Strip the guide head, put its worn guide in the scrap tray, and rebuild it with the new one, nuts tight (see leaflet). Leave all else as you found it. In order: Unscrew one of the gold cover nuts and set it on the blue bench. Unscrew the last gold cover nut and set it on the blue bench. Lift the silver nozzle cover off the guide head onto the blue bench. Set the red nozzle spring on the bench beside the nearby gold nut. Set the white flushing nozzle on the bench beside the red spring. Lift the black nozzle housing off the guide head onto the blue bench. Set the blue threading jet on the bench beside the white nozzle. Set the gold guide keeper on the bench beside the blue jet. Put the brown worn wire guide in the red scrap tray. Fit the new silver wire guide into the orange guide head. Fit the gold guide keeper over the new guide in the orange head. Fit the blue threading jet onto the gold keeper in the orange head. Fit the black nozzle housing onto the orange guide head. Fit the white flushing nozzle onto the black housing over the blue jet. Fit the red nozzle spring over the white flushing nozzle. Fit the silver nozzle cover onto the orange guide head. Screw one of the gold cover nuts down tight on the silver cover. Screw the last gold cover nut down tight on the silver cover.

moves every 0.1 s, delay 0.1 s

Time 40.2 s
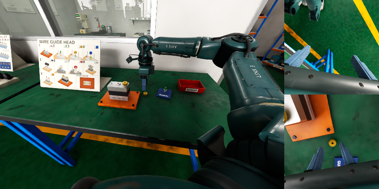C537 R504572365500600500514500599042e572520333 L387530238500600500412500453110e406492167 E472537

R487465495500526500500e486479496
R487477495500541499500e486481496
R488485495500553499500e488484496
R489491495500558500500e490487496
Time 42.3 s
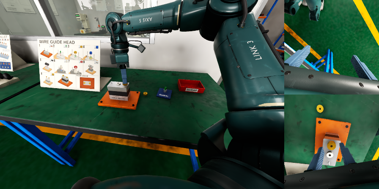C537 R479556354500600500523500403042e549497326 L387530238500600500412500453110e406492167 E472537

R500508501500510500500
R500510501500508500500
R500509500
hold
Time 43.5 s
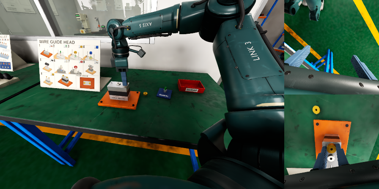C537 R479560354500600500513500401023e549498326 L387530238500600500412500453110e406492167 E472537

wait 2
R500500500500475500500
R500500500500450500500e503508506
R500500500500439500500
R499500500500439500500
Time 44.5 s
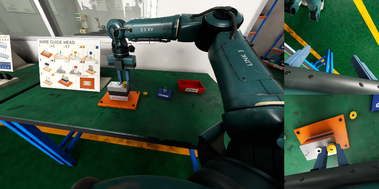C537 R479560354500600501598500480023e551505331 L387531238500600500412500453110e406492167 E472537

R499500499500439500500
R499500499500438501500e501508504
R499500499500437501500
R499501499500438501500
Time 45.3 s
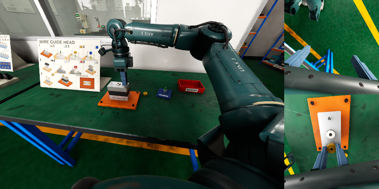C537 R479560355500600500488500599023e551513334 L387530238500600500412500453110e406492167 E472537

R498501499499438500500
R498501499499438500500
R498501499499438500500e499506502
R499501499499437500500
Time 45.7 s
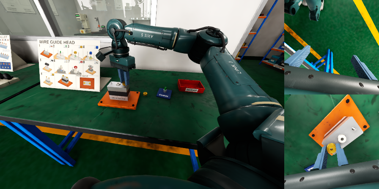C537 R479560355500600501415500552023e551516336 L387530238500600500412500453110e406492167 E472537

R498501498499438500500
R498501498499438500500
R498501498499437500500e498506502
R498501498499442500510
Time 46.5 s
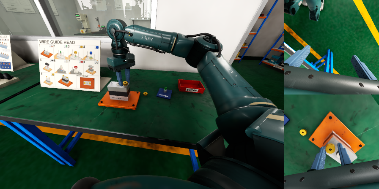C537 R479560354500600500430500428032e551521337 L387531238500600500412500453110e406492167 E472537

R500500500500525500500
R500500500500548500500e500493498
R500500500500560500500
R500500500500562500500
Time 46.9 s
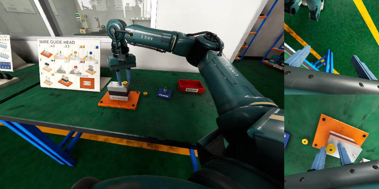C537 R479560354500600500406500467032e551520337 L387531238500600500412500453110e406492167 E472537

R500500500499562500500
R500499500500562500500e500492497
R500500500500562500500
R500500500500562500500
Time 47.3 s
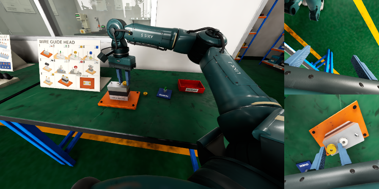C537 R479560354500600500415500553032e551517336 L387530238500600500412500453110e406492167 E472537

R501500501500562500500e501491497
R500500500500562500500
R500500500500561500500
R500501500500561500500
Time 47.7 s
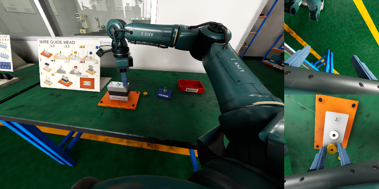C537 R479560354500600500478500598032e551513334 L387531238500600500412500453110e406492167 E472537

R500500501500562500500e500491496
R500499500500562500500
R500499500500562500500
R500500500500562500500e499489495
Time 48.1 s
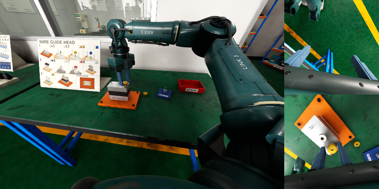C537 R479560354500600500570500571032e551510333 L387531238500600500412500453110e406492167 E472537

R500500500500562500500
R500500500500561500500
R501500500500562500500
R501500500500562500500e497488493
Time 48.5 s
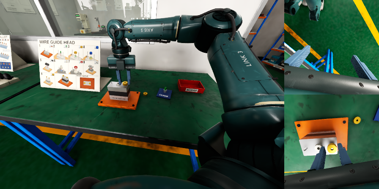C537 R479560354500600500599500490032e551506331 L387531238500600500412500453110e406492167 E472537

R500500500500562500500
R500500500499562500500
R500500501499562500500
R500500501500558500468
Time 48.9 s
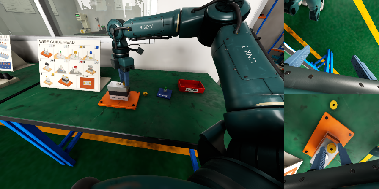C537 R479560354500600500554500416032e550501328 L387530238500600500412500453110e406492167 E472537

R500500500500536500500
R500499499500514500500
hold
hold
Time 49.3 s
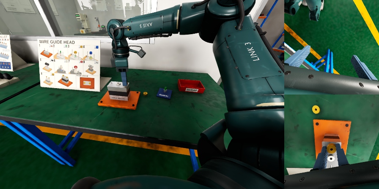C537 R479560354500600500513500401023e549499326 L387530238500600500412500453110e406492167 E472537

hold
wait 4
R500499500500475500500
R500499499500450500500e502507505
R500499499500439500500
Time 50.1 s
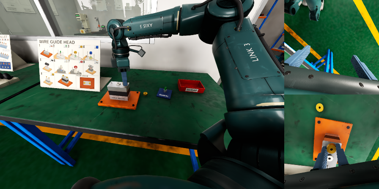C537 R479560354500600500536500407023e549500327 L387530238500600500412500453110e406492167 E472537

R500499499500439500500
R500499499500439500500
R500499499500438500500
R500499499500438500500e501509505
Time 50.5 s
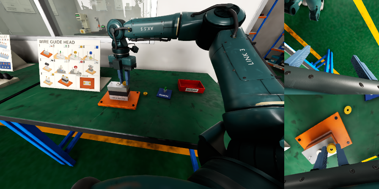C537 R479560354500600500591500458023e550504330 L387530238500600500412500453110e406492167 E472537

R499499499500438500500
R499499499500438500500
R499499499500438500500
R499499499500438500500e500507503
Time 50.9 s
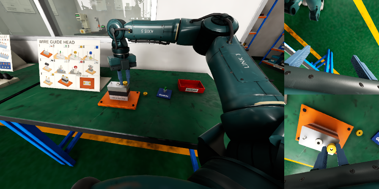C537 R479560354500600500584500555023e551509332 L387530238500600500412500453110e406492167 E472537

R499499499500438500500
R499499499500438500500
R499499499500438501500
R498499499500438501500e500506503
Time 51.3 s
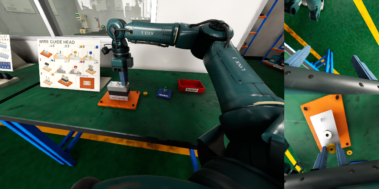C537 R480560354500600500510500600023e551512334 L387530238500600500412500453110e406492167 E472537

R498499498500438500500
R498499498500438500500
R498499498499438500500
R498499498499437500500e499506502
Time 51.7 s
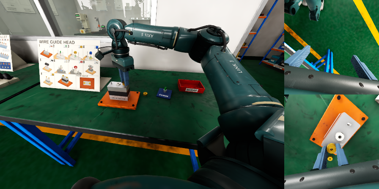C537 R479560355500600501429500570023e551515335 L387531238500600500412500453110e406492167 E472537

R498499498499437500500
R499499498499438500500
R499499498499438500500
R499499498499438500500e499504501
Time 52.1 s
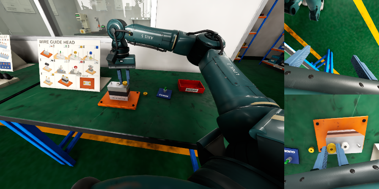C537 R479560355500600501401500488023e551519336 L387531238500600500412500453110e406492167 E472537

R499499498499442500510
R499499498499463500509
R499501499500485500500
hold
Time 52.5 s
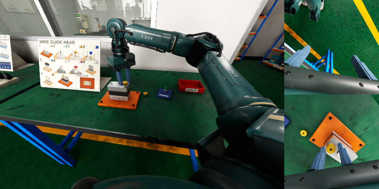C537 R479560354500600500429500429032e551520337 L387530238500600500412500453110e406492167 E472537

R500500500500504500500
R501500500499525500500
R500500500500548500500
R500500500500560500500
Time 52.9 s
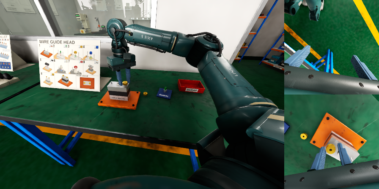C537 R479560354500600500415500447032e551520337 L387530238500600500412500453110e406492167 E472537

R500500500500562500500e501491497
R500500500500562500500
R500500500500562500500
R500500500500562500500
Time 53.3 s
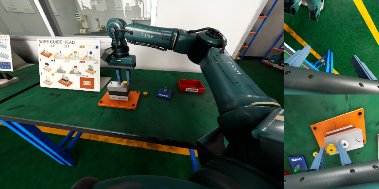C537 R479560354500600500406500533032e551517336 L387530238500600500412500453110e406492167 E472537

R500500500500562500500
R500500500500562500500e500490497
R500500500500562500500
R500500500500562500500
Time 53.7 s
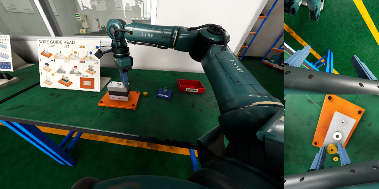C537 R479560354500600500467500594032e551515335 L387531238500600500412500453110e406492167 E472537

R501501500499561500500
R500500500500561500500e500490495
R500499501500562500500
R500499500500562500500
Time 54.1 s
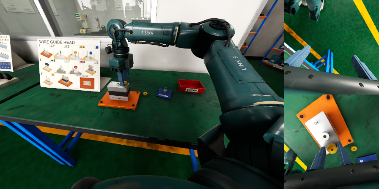C537 R479560354500600500553500585032e551511333 L387531238500600500412500453110e406492167 E472537

R500500500500562500500
R500500500500562499500
R500500500500562500500e498488494
R501500500500562500500
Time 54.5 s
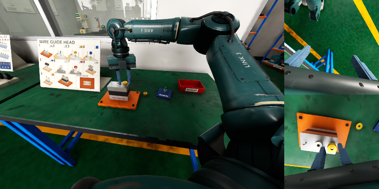C537 R479560354500600500599500512032e551508332 L387530238500600500412500453110e406492167 E472537

R501500500500562500500
R500500500500562500500
R499500501500562500500
R500500500500562500500e495487492
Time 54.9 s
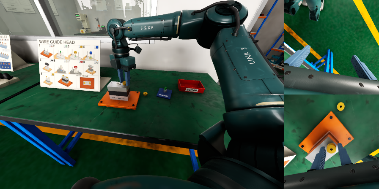C537 R479560354500600500571500430032e550503329 L387530238500600500412500453110e406492167 E472537

R500500501500557500468
R500499500500536500500
R500500500499514500500
hold
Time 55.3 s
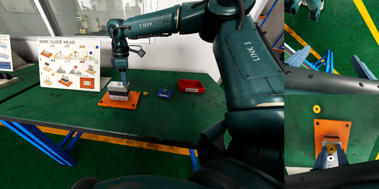C537 R479560354500600500514500401024e549499326 L387530238500600500412500453110e406492167 E472537

R501500500500500500500
hold
hold
R501500500500475500500
R500500500500450500500
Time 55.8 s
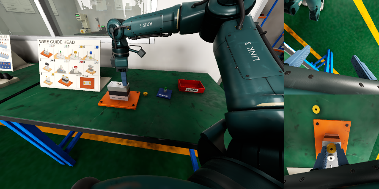C537 R479560354500600500516500401024e549498326 L387530238501600500412500453110e406492167 E472537

R500500500500439500500
R500500500500438500500e502510506
R500500500500438500500
R500500500500438500500
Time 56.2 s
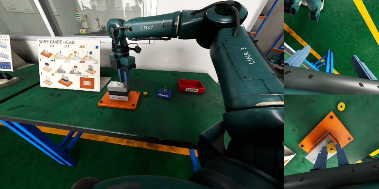C537 R479560354500600500586500449024e550503329 L387530238500600500412500453110e406492167 E472537

R500500500500438500500
R500500500500438500500
R499500500500438500500e501507504
R499500500500438500500
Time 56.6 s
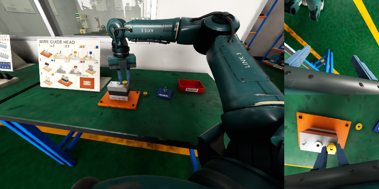C537 R479560354500600500594500535024e551508332 L387530238500600500412500453110e406492167 E472537

R499500499500438500500
R499500499500438501500
R498500499500438501500
R498500499500438500500e499506502
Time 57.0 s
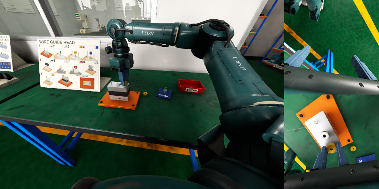C537 R480560354500600500542500591024e551512334 L387531238500600500412500453110e406492167 E472537

R498500499500438500500
R498500498500438501500
R498500498499438501500
R498500498499437501500e500505502
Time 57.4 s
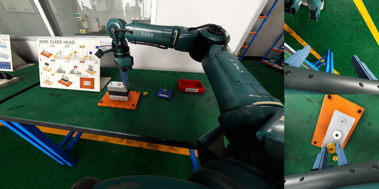C537 R480560355500600500446500584024e551515335 L387530238500600500412500453110e406492167 E472537

R498500498499437500500
R498500497499438500500
R498500497499438500500
R498500497499438500500
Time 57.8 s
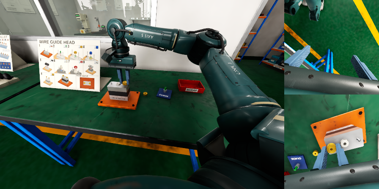C537 R479560355500600501401500510024e551518336 L387531238500600500412500453110e406492167 E472537

R499500497499438500500e498506502
R499500497499442500510
R499500497499462500508
hold
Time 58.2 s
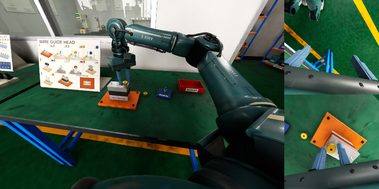C537 R479560354500600500421500439030e551520337 L387531238500600500412500453110e406492167 E472537

R500501500500497500500
R500501500500504500500
R500500500500525500500
R500500500500548500500e500493498
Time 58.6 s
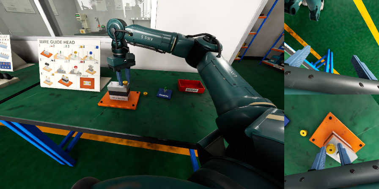C537 R479560354500600500426500433032e551521337 L387531238500600500412500453110e406492167 E472537

R500500500500559500500
R500500500500562500500
R500500500500562500500
R500500500500562500500e500491497
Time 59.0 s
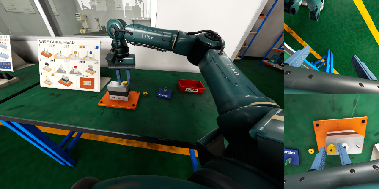C537 R479560354500600500401500511032e551519336 L387530238500600500412500453110e406492167 E472537

R500499500500562500500
R500500500500562500500
R500500500500562500500
R500500500500562500500
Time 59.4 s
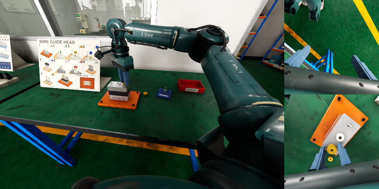C537 R479560354500600500446500584032e551515335 L387530238500600500412500453110e406492167 E472537

R500500500500562500500e501490496
R500500501500562500500
R500500500500562500500
R500500500500562500500
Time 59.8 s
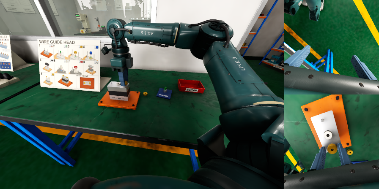C537 R479560354500600500532500595032e551512334 L387530238500600500412500453110e406492167 E472537

R501500500500562500500e500489495
R500500500500561500500
R500500500500562500500
R500500500500562500500
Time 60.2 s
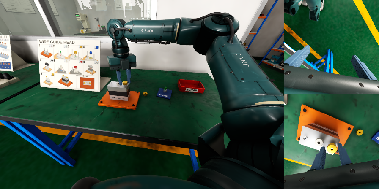C537 R479560354500600500594500534032e551508332 L387530238500600500412500453110e406492167 E472537

R500499500500562500500
R500500500500561500500e497488494
R501500501500562500500
R500500500500562500500
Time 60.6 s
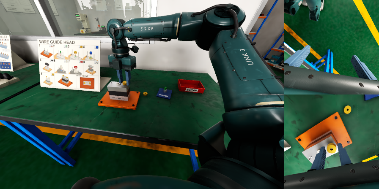C537 R479560354500600500585500448032e551504330 L387531238500600500412500453110e406492167 E472537

R500500500499562500500
R500500500499558500468
R501500500500537500500
R500500500
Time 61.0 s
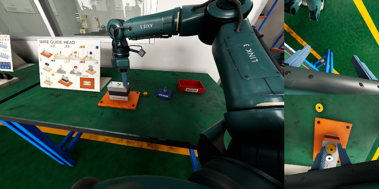C537 R479560354500600500518500402026e549500327 L387531238500600500412500453110e406492167 E472537

R500500500500502500500
hold
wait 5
R500501500500475500500e500502501
R500501500500450500500
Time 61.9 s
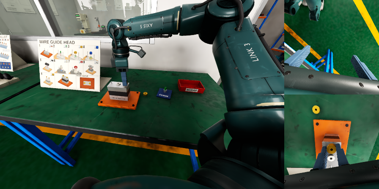C537 R479560354500600500513500401024e549500327 L387531238500600500412500453110e406492167 E472537

R500501500500439500500
R500501499500438500500
R500501499500438500500
R500501499500438500500
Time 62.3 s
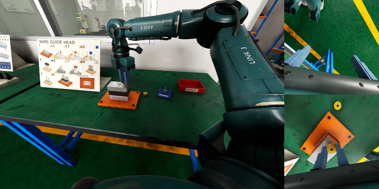C537 R479560354500600500580500439024e550503329 L387530238500600500412500453110e406492167 E472537

R499501499500438500500e501509505
R499501499500438500500
R499501499500438500500
R499501499500438500500
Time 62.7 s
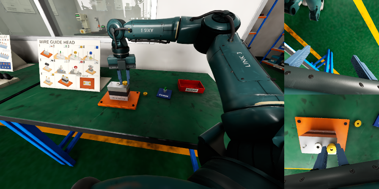C537 R479560354500600500599500513024e551508332 L387531238500600500412500453110e406492167 E472537

R499501499500437501500e501508504
R499501499500437501500
R499501499500438500500
R499501499499438500500
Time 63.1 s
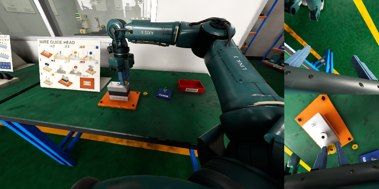C537 R479560354500600501542500591024e551511334 L387531238500600500412500453110e406492167 E472537

R499501499499438500500
R499501499499438500500e500507502
R499501498499438500500
R499501498499438500500
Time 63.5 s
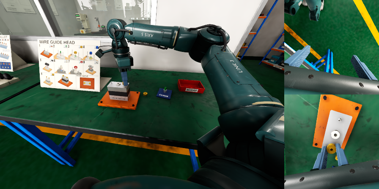C537 R479560355500600500456500590024e551515335 L387531238500600500412500453110e406492167 E472537

R499501498499438500500
R499501498499438500500e499506502
R499501498499437500500
R499501498499438500500
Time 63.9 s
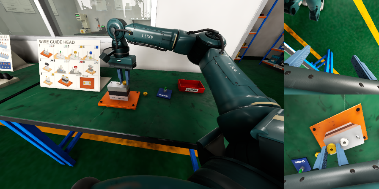C537 R479560355500600501402500521024e551518336 L387530238500600500412500453110e406492167 E472537

R499501498499438500500
R499501498499442500510e500503501
R499501498499462500508
hold
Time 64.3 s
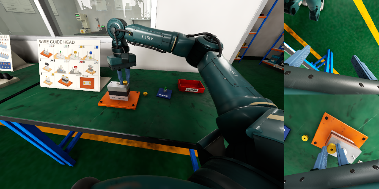C537 R479560355500600500421500439024e551520337 L387530238500600500412500453110e406492167 E472537

R499500500500497500500
R500500500500504500500
R500500500500525500500
R500500500500548500500
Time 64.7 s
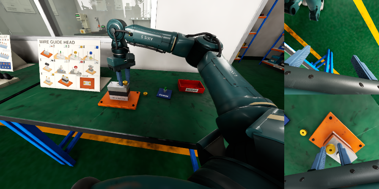C537 R479560354500600500429500430032e551520337 L387531238500600500412500453110e406492167 E472537

R500500500500559500500
R500500500500562500500
R500500500500562500500e501491497
R500500500500562500500
